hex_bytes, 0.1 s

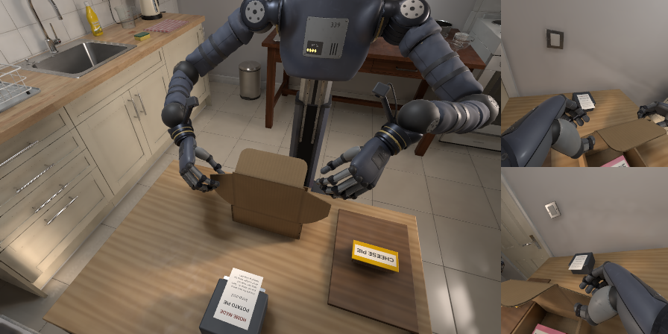R -96 500 489, 77 57 -26, -32 0 -95, 26, tips 15 26 125, 21 67 125, 3 67 125, -12 68 121, -27 69 110. L 161 421 413, -68 69 25, 35 1 94, 26, tips 15 -26 124, 21 -67 125, 4 -68 125, -13 -68 122, -28 -70 109. Camera 680, -1 69 73, 100 1 0

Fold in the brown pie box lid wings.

7FA8087F8800800800BB08008008008008008008008008008008008008008008007867E880A81085D7F3B96800800800800800800800800800800800800800800800
